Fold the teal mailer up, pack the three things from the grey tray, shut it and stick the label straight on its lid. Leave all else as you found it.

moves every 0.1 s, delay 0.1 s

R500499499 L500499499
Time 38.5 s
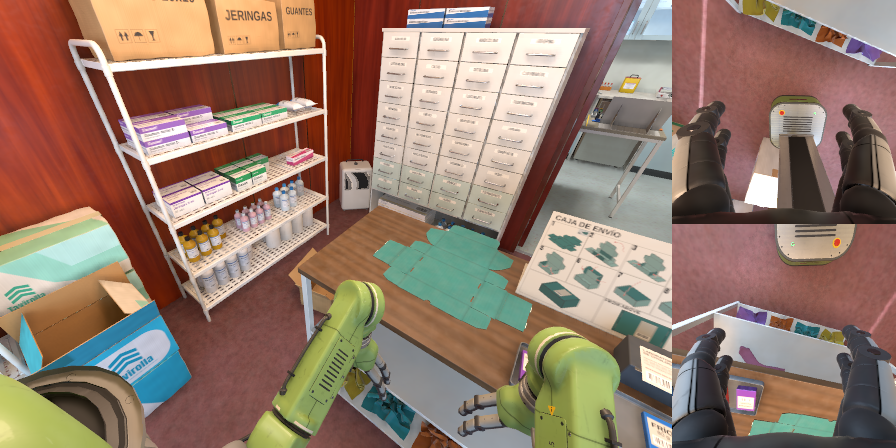C535 R577653302500600500407500537126t518426647i518574647m482574647r482426647e553618235 L509663336500600499593500463126t518574647i518426647m482426647r482574647e467619274 E522535

hold
R501500499500499499500
R503502498500497498500 L499500499
R505502498499496496500
R508503497499494495500
R511503497499492494500
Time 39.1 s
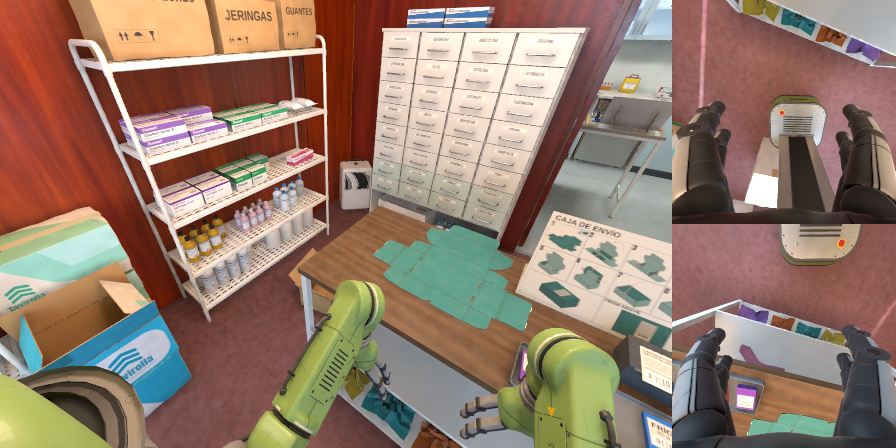C535 R579654302504600499406504533126t518426647i518574647m482574647r482426647e553619235 L509663336500600499593500463126t518574647i518426647m482426647r482574647e467619274 E522535

R514504497498490492500
R516505497498489490500e499502498
R518505498498487489500e498502496
R520504498497485488500e498503496
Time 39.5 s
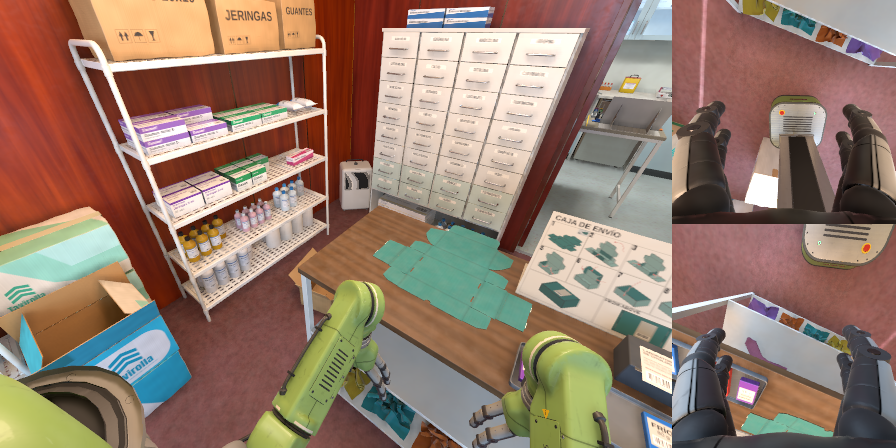C535 R586656301515599498403515519126t518426647i518574647m482574647r482426647e552620233 L509663336500600499593500463126t518574647i518426647m482426647r482574647e467619274 E522535

R521503500497483487500e498504496
R523503502497481486500e498504496
R524501504496480484500
R525500506496479483500
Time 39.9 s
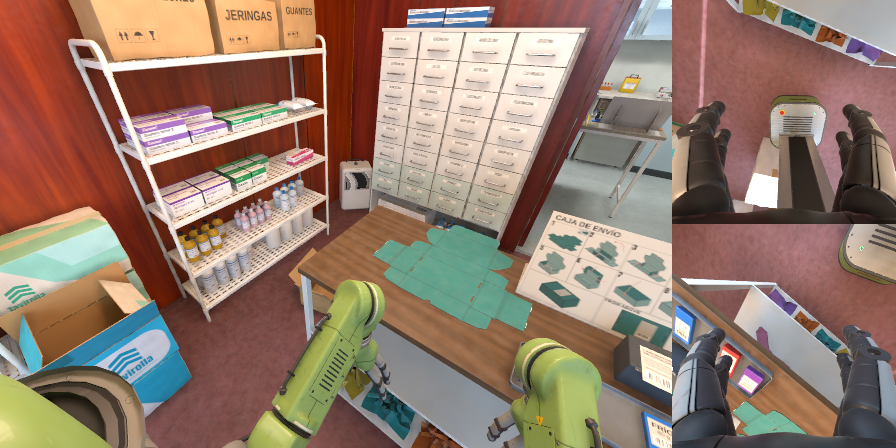C535 R595657302533594499406533493126t518426647i518574647m482574647r482426647e551621232 L509663336500600500593500463126t518574647i518426647m482426647r482574647e467619274 E522535

R525498509496477481500
R525495512495475480500e497506492
R523493516495474479500e497503492
R520491520495473478500
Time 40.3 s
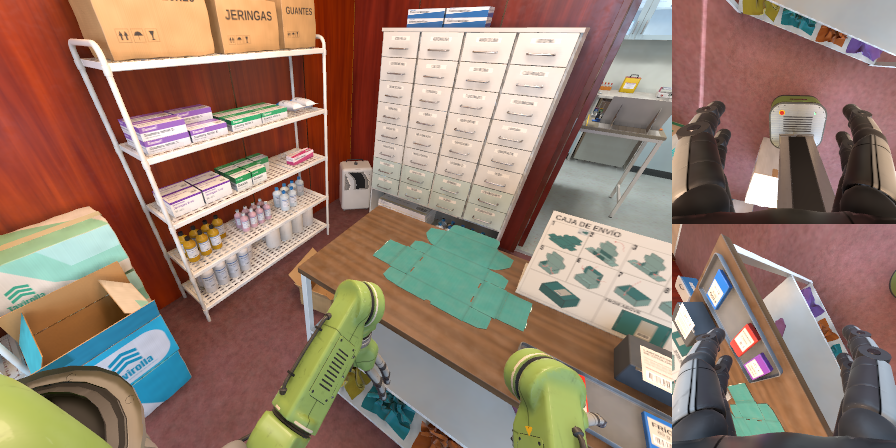C535 R607656306556583508425554461126t518426647i518574647m482574647r482426647e550624230 L509663336500600499593500463126t518574647i518426647m482426647r482574647e467619274 E522535

R516489523494472477500
R513486526494471476500
R507484530494469475500
R501483533495469474500
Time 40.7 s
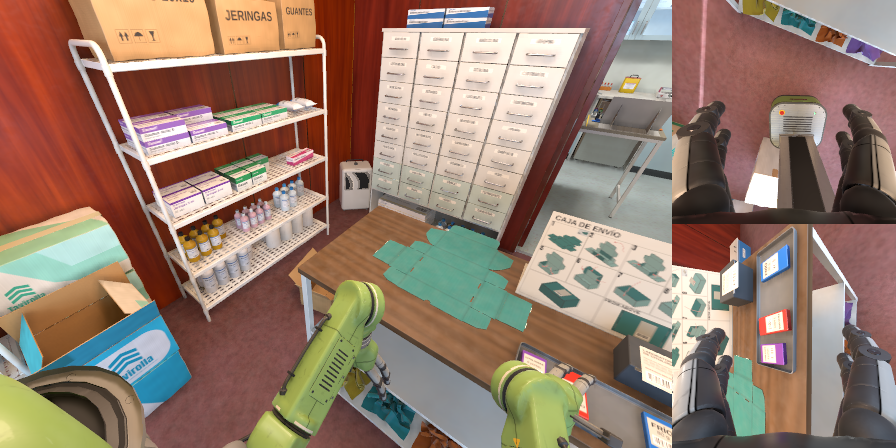C535 R614651317572564527466566433126t518426647i518574647m482574647r482426647e549627227 L509663336500600499593500463126t518574647i518426647m482426647r482574647e467619274 E522535

R494482534495469472500e497506487
R486480535496468471500e497504486
R477480535496467470500
R469480534497467470500
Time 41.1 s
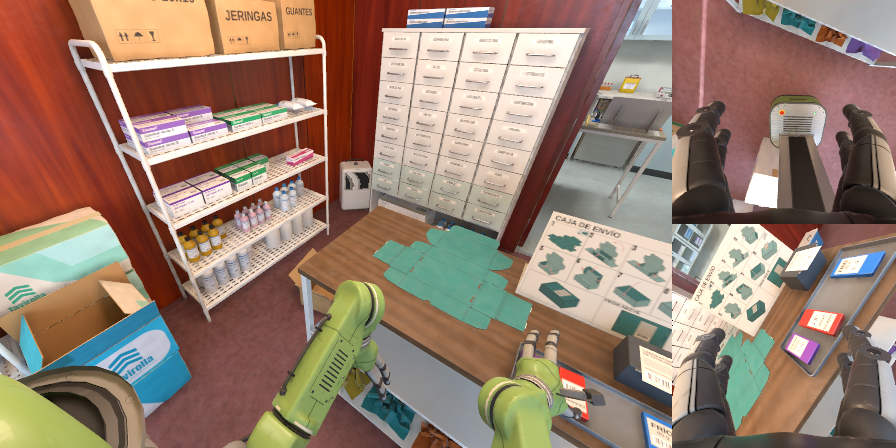C535 R611643333574538556524562425126t518426647i518574647m482574647r482426647e548629222 L509664336500600499593500463126t518574647i518426647m482426647r482574647e467619274 E522535

R463479532498468469500
R464477527502471468500
R473473520505476469500
R481474514507479470500
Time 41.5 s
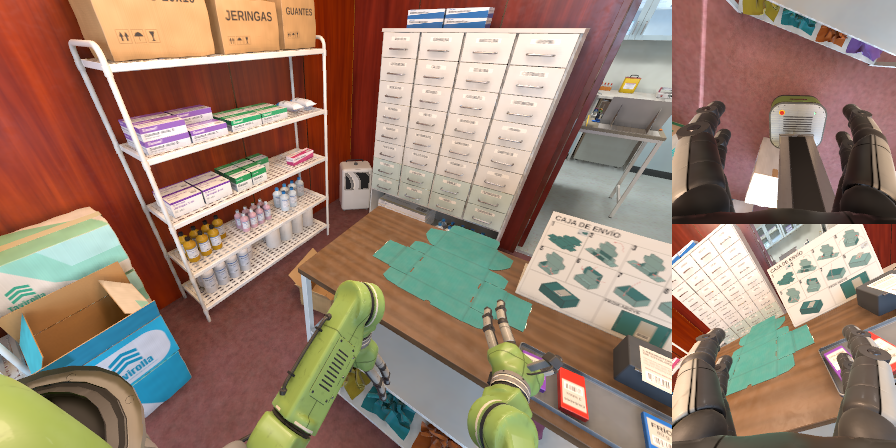C535 R597634346555510583575538445126t518426647i518574647m482574647r482426647e547632218 L509663336500600499593500463126t518574647i518426647m482426647r482574647e467619274 E522535

R481479511506479472500
R476488509504478473500
R471499506500478474500e499504501
R468512503497477475500e499506501
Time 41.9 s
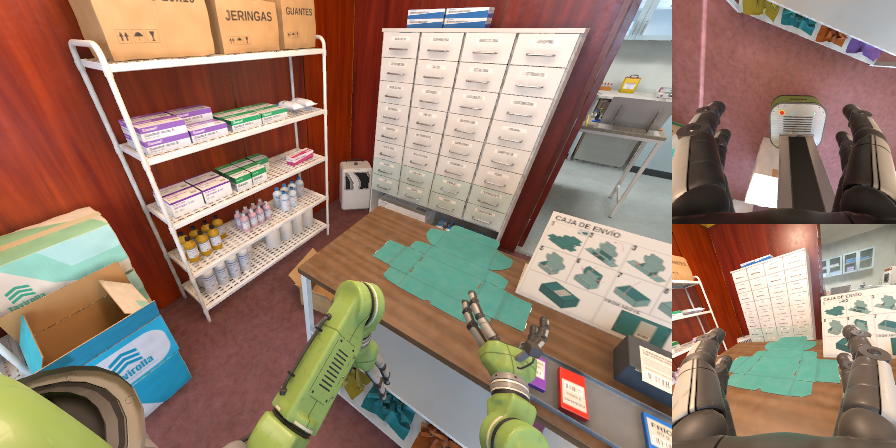C535 R587626351528488595596506472126t518426647i518574647m482574647r482426647e547634218 L509663336500600499593500463126t518574647i518426647m482426647r482574647e467619274 E522535

R466525499492476476500e499506501
R467532496490475479500
R468529496489474484500
R470516500491474490500
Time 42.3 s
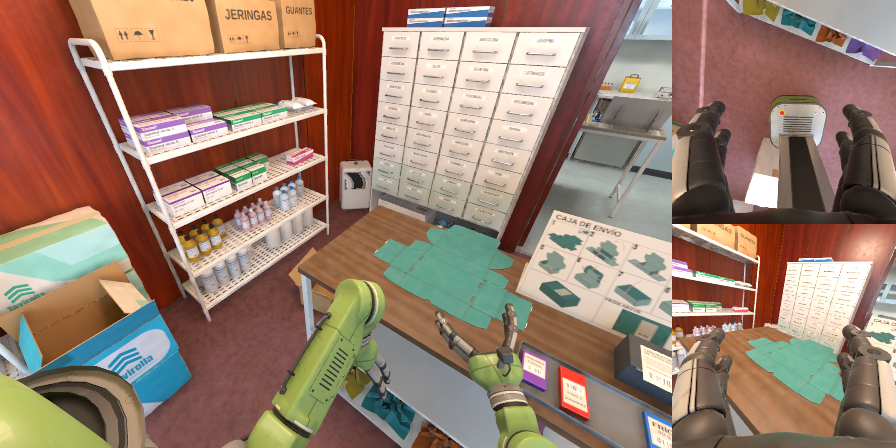C535 R573635351492495600596474506126t518426647i518574647m482574647r482426647e547634219 L509662336500600500593500463126t518574647i518426647m482426647r482574647e467618274 E522535

R473504502491474494500
R477499500490475495500
R482500495488477495500
R487503490487479494500
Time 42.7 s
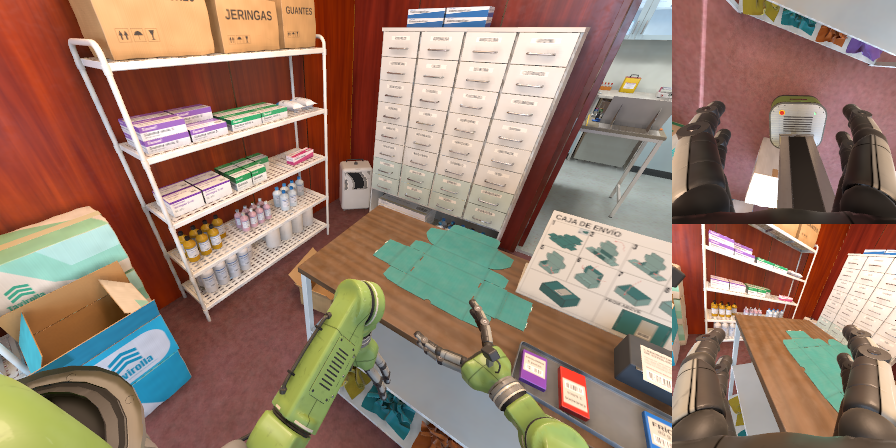C535 R561638351459510591585468542126t518426647i518574647m482574647r482426647e551631227 L509663336500600499593500463126t518574647i518426647m482426647r482574647e467618274 E522535

R492505486485480493500e514493522 Le500499500
R498507483484482492500
R504509481484484491500
R509509479484486491500
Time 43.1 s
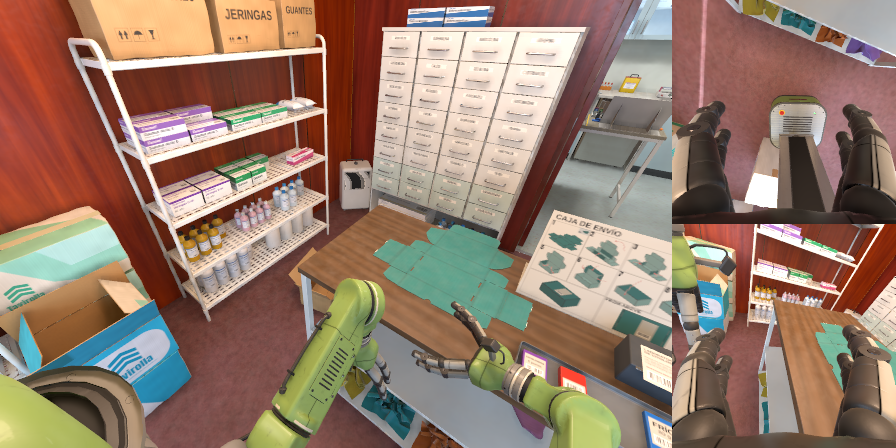C535 R558642345439532573567472569126t518426647i518574647m482574647r482426647e556628235 L509662336500600500593500463126t518574647i518426647m482426647r482574647e467618274 E522535

R513509478484489490500
R516508477484490489500
R520507477484492489500
R523506477485493488500
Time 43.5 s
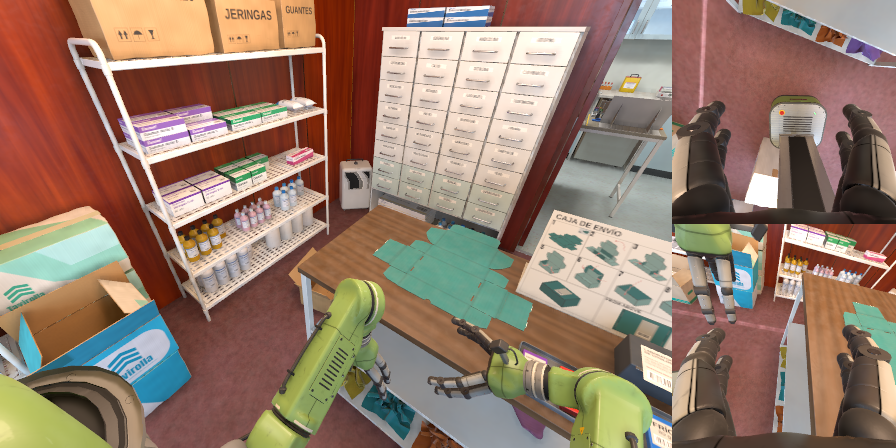C535 R563647335435555553552480583126t518426647i518574647m482574647r482426647e561622240 L509662336500600499593500463126t518574647i518426647m482426647r482574647e467618274 E522535

R524505477486494488500e510489511 Le500499501
R525503478487495489500e509489510
R525502479487497489500e509490508
R525501481489498489500e507490507
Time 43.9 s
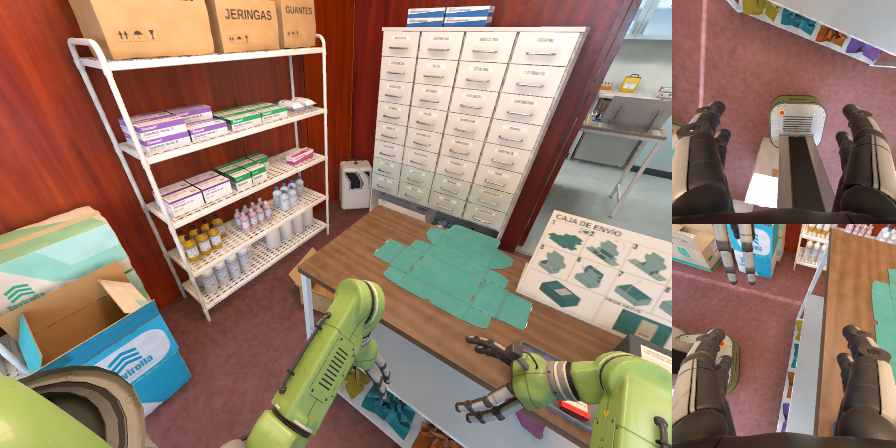C535 R573650326441572536543490590126t518426647i518574647m482574647r482426647e564618243 L509663336500600499593500463126t518574647i518426647m482426647r482574647e466618274 E522535

R523501482490498490500e507492506
R522499484491499491500
R520498486492499491500
R517498488493499492500
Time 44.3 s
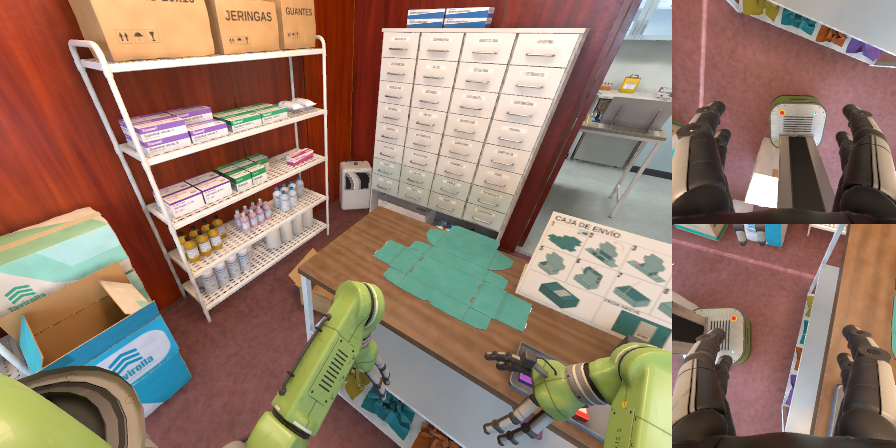C535 R583652319451584525540496592126t518426647i518574647m482574647r482426647e566616245 L509664336500600499593500463126t518574647i518426647m482426647r482574647e466618274 E522535

R514498490495499494500
R511499491496500495500e503498503
R508498493497500496500e503500502
R505498496
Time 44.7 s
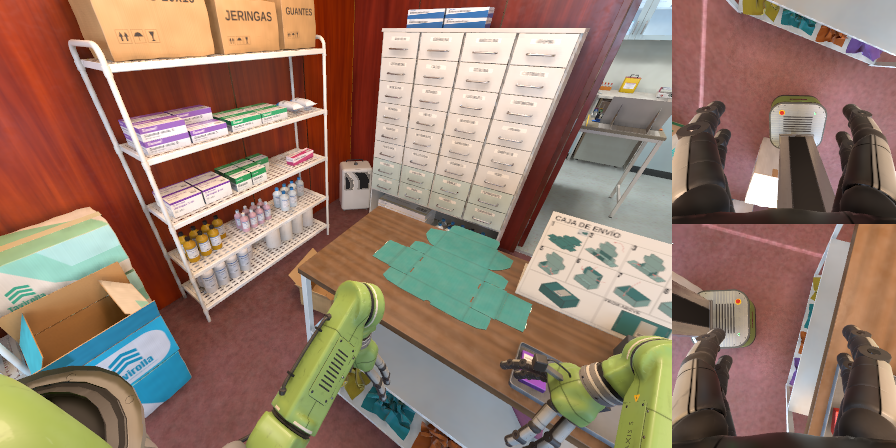C535 R589651315458589518539499592126t518426647i518574647m482574647r482426647e567614245 L509663336500600499593500463126t518574647i518426647m482426647r482574647e466618274 E522535

R502498498499500499500
R500500499
hold
hold
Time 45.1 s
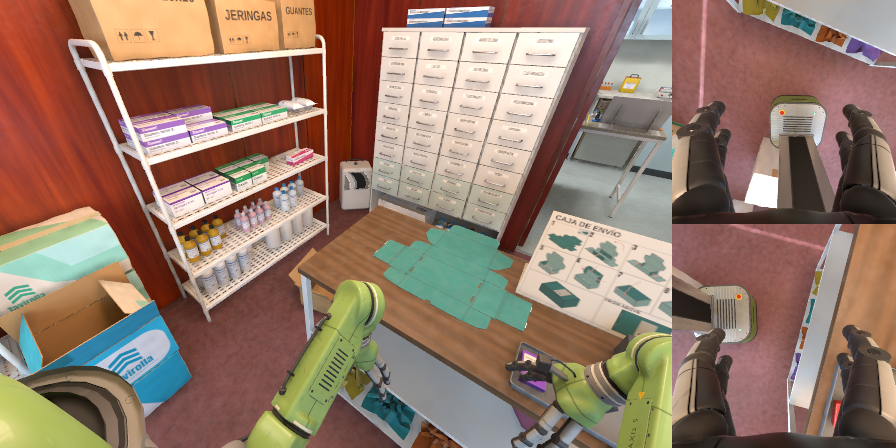C535 R590651314459590517539500592126t518426647i518574647m482574647r482426647e568613246 L509663336500600499593500463126t518574647i518426647m482426647r482574647e466618274 E522535

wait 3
R499499498
hold
hold
R499499499
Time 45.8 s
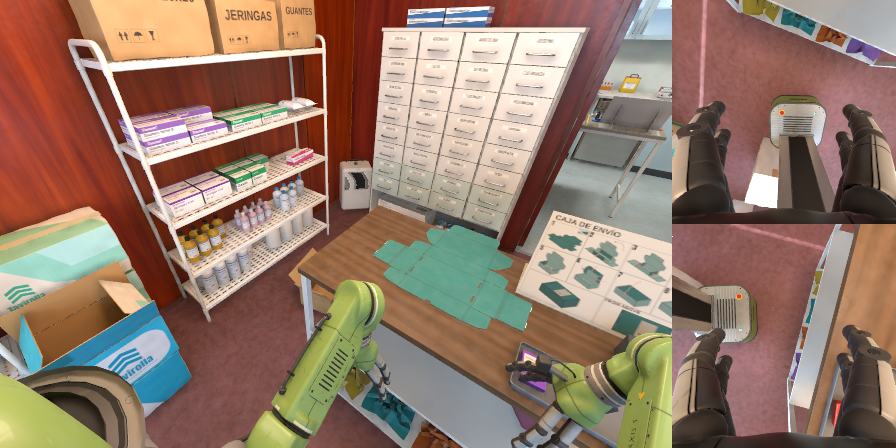C535 R590651314460590517539500592126t518426647i518574647m482574647r482426647e567613246 L509663336500600499593500463126t518574647i518426647m482426647r482574647e466618274 E522535

hold
L498500501501499501500
L496501503502498501500
L494503506504498502500
L493504508506497504500
L491505511507496505500
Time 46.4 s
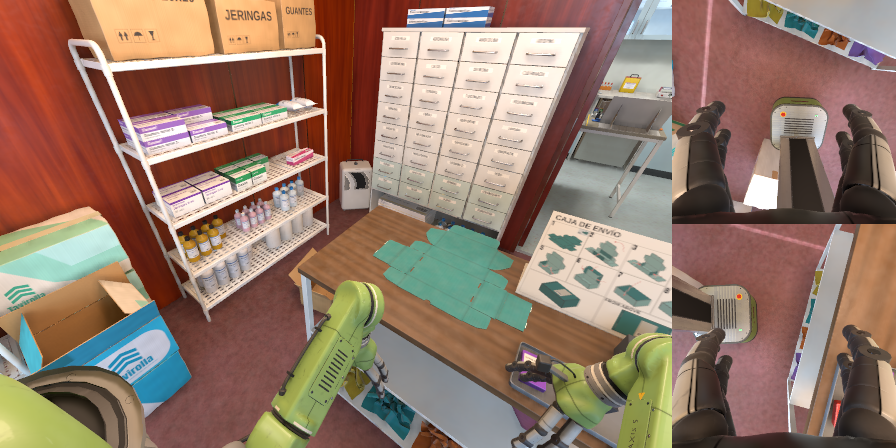C535 R590651314459590517539500592126t518426647i518574647m482574647r482426647e567613245 L507664338498600503594503465126t518574647i518426647m482426647r482574647e466619274 E522535

L489505514509494505500e499503498
L487505517511493505500e498502497
L487505519513493506500e498502496
L486505521515493506500e498504496
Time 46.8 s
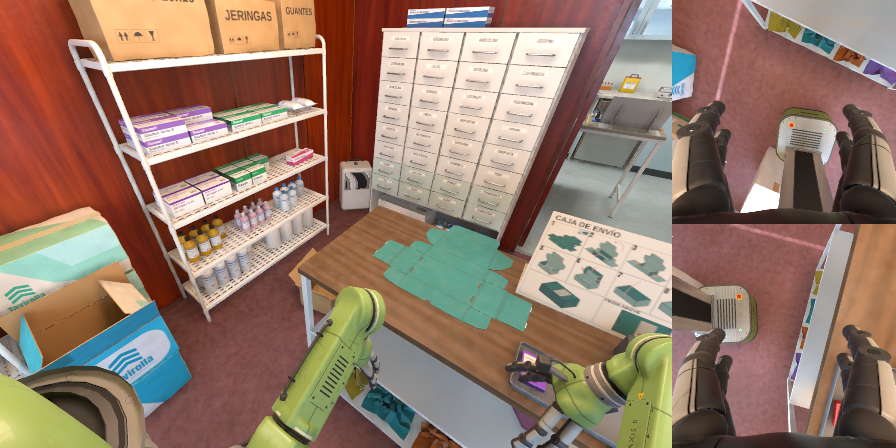C535 R590651314460590517539500592126t518426647i518574647m482574647r482426647e567613245 L503667345490598516596514475126t518574647i518426647m482426647r482574647e466621273 E522535

L486503524517493505500e498504495
L487501526519493504500e497505495
L489498528521493504500e498506495
L491496529523493503500e497507494
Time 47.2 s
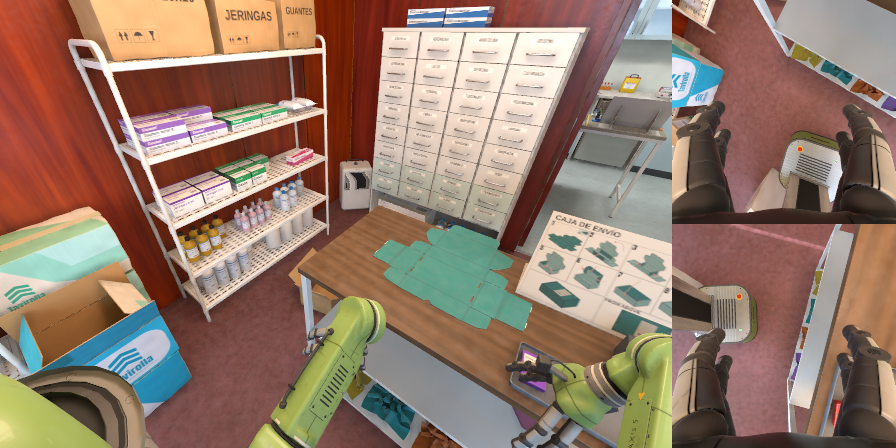C535 R590650314459590517539500592126t518426647i518574647m482574647r482426647e567613245 L497667356480591537596525490126t518574647i518426647m482426647r482574647e465622271 E522535

Re500499501 L495493530525494500500e496508493
Re500498500 L498490530526496498500e495508492
Re500498500 L503487529527498496500e495507492
L509485526528501494500
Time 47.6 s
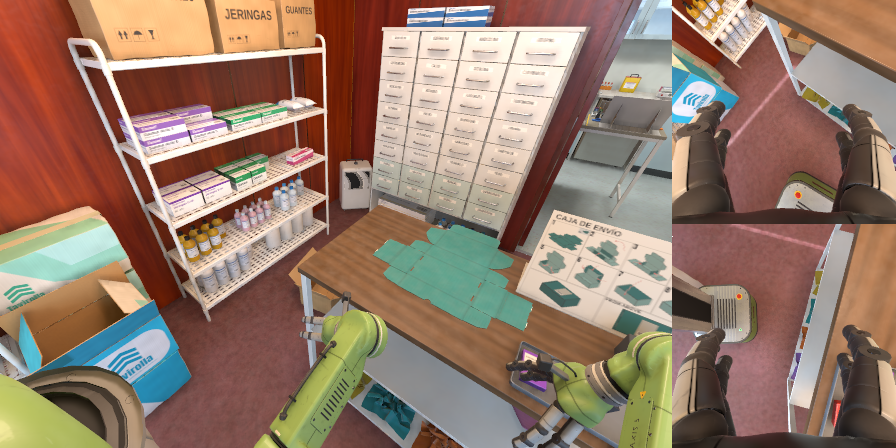C535 R590650314460590517539500592126t518426647i518574647m482574647r482426647e567612245 L495663369476574563596526507126t518574647i518426647m482426647r482574647e463624268 E522535

L516484523528504491500e494507490
L522482519527507489500e493505490
L529482514526510486500e493506490
L534484508523513484500
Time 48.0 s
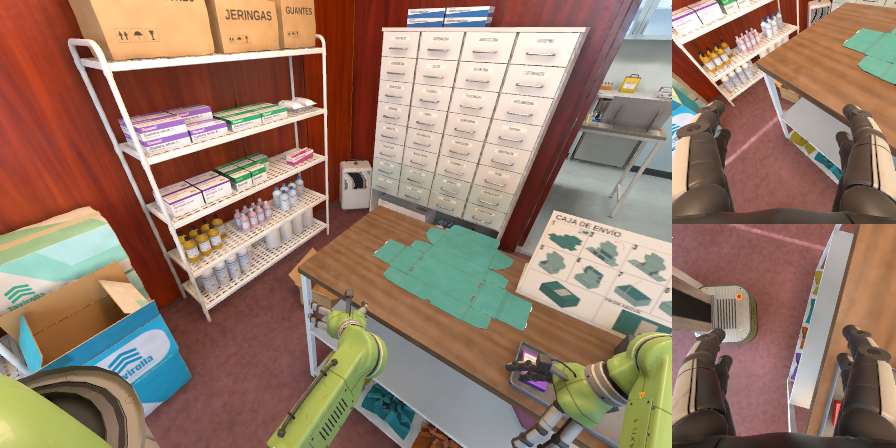C535 R590650314459590517539500592126t518426647i518574647m482574647r482426647e567612245 L503656380488548587599510508126t518574647i518426647m482426647r482574647e461627265 E522535

L535488503520516484500e492508491
Re500498500 L531495501516519486500e492508491
L524505500513520489500
L514513502510519492500
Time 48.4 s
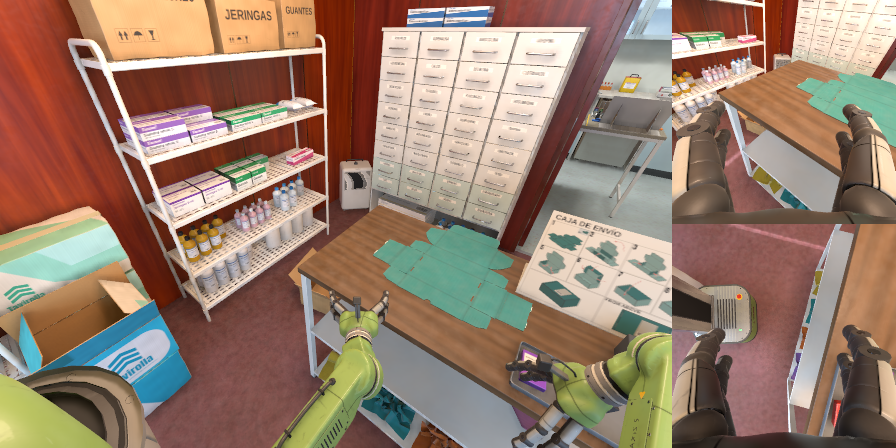C535 R590650314459590517539500592126t518426647i518574647m482574647r482426647e567611245 L517652382516524596599490486126t518574647i518426647m482426647r482574647e458631262 E522535

L505519503507519496500
L500521502506519498500
L498518500506518499500
L498512500507518499500
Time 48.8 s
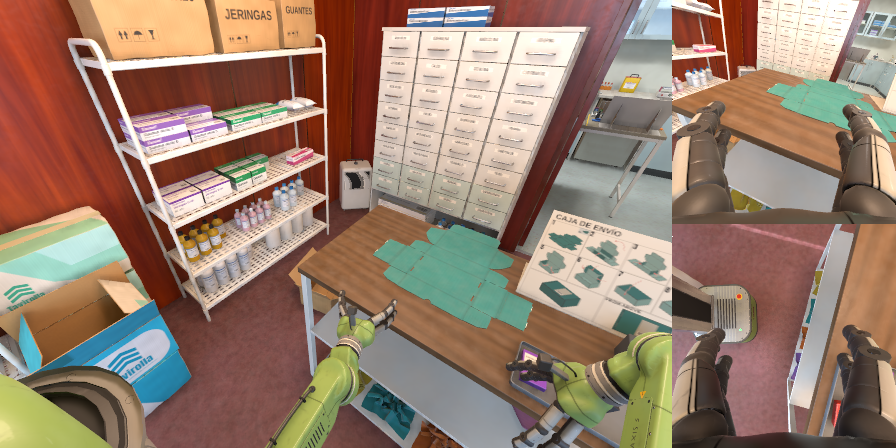C535 R590650314460590517539500592126t518426647i518574647m482574647r482426647e567611245 L521659383541513590591487460126t518574647i518426647m482426647r482574647e457635261 E522535

L501501500509520500500
L507489498511522501500
Re501505501 L517475494511524501500
L525466488511527501500
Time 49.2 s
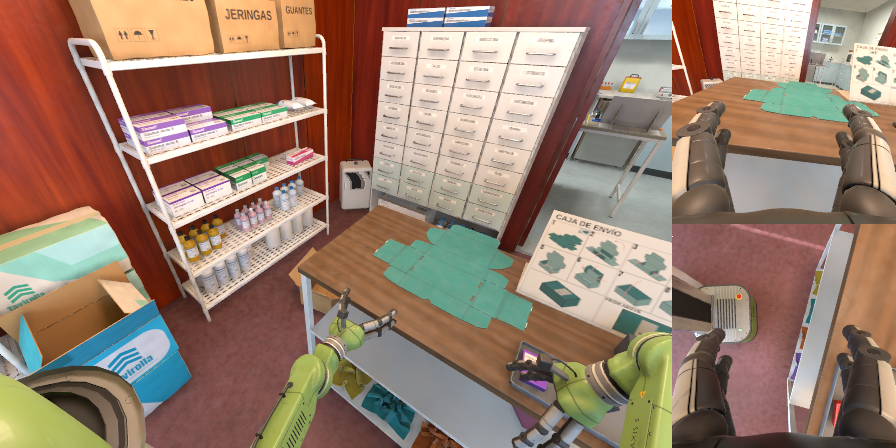C535 R590650314460590517539500592126t518426647i518574647m482574647r482426647e567612245 L523658382565502576576494435126t518574647i518426647m482426647r482574647e459634265 E522535

L529462482510529502500
L528466476508530504500
L523472473506529507500
L515479471505528510500
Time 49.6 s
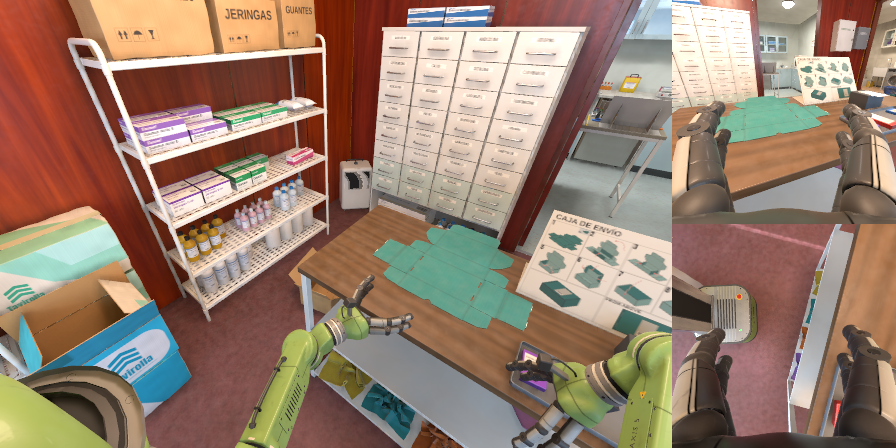C535 R590650314459590517539500592126t518426647i518574647m482574647r482426647e567612245 L535644373589498545545506411126t518574647i518426647m482426647r482574647e460630273 E522535

L507487471504527513500
L500494473503525516500
L493499476502522518500
L487503479501520519500
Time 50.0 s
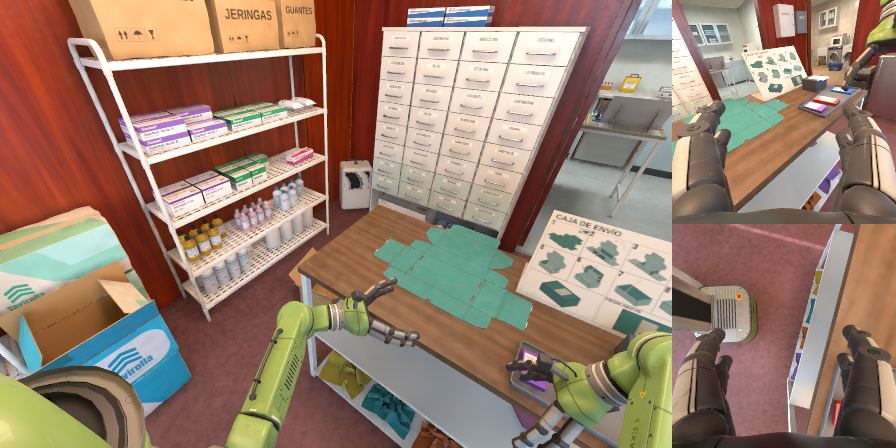C535 R590650314459590517539500592126t518426647i518574647m482574647r482426647e567612245 L538640361598515511509516402126t518574647i518426647m482426647r482574647e461626279 E522535

L481506482501517520500
L476508486501515522500
L472509489501513522500
L469508493501511522500
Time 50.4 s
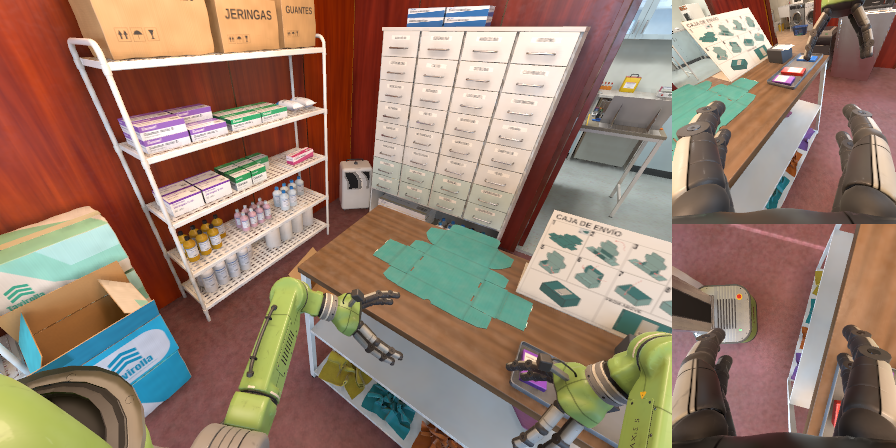C535 R590650314459590517539500592126t518426647i518574647m482574647r482426647e567612245 L529644354590542490482516403126t518574647i518426647m482426647r482574647e460620284 E522535

L467507495501509522500
L466506498501507521500
L466505500501505520500
L466503502502504519500
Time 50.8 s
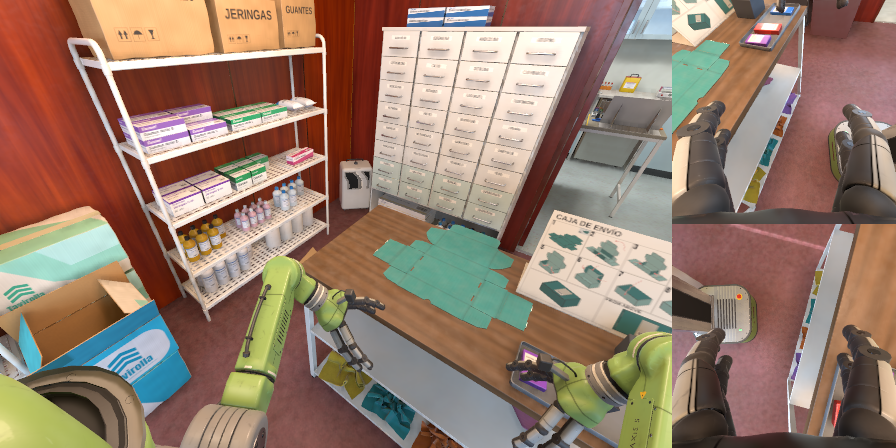C535 R590650314459590517539500592126t518426647i518574647m482574647r482426647e567612245 L515649352573566482468509406126t518574647i518426647m482426647r482574647e460614288 E522535

L467501503502503517500
L470500503502503516500
L472499503502502514500
L476498503502501512500
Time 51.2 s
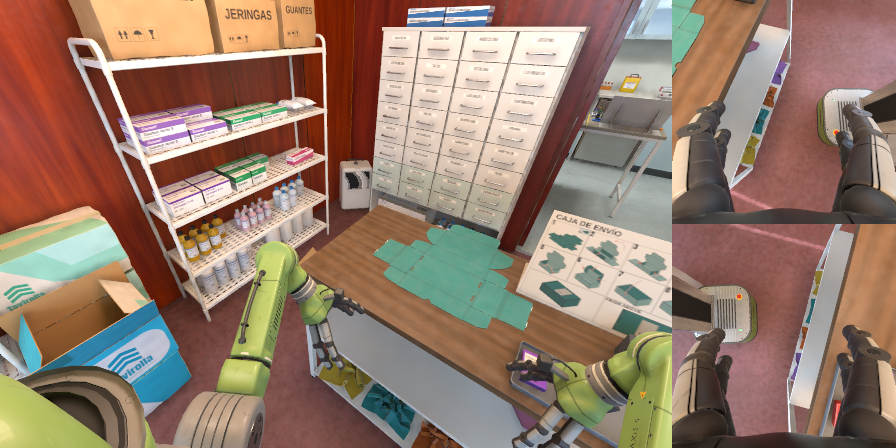C535 R590650314460590517539500592126t518426647i518574647m482574647r482426647e568612245 L501650354555582481462504408126t518574647i518426647m482426647r482574647e459610290 E522535

L479498503502501511500
L483497503502501509500
L487498502501500506500
L491499501500500504500
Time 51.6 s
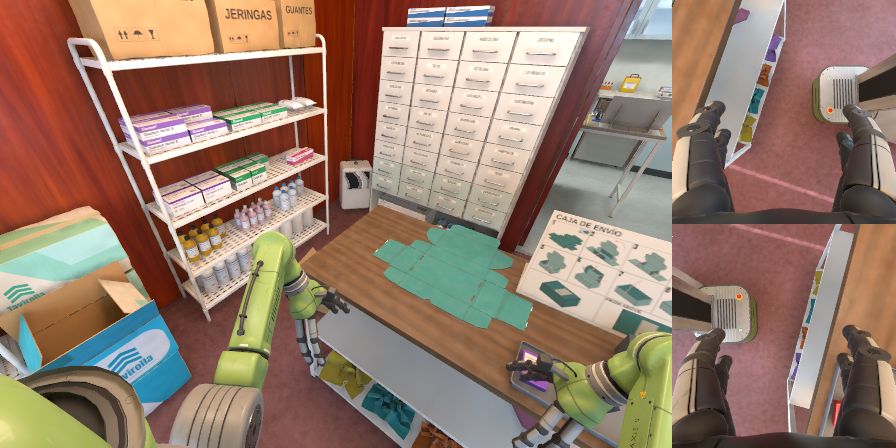C535 R590650314460590517539500592126t518426647i518574647m482574647r482426647e567612245 L493650356543589483461501408126t518574647i518426647m482426647r482574647e459607291 E522535

L495499500
L498499499501500501500
hold
hold
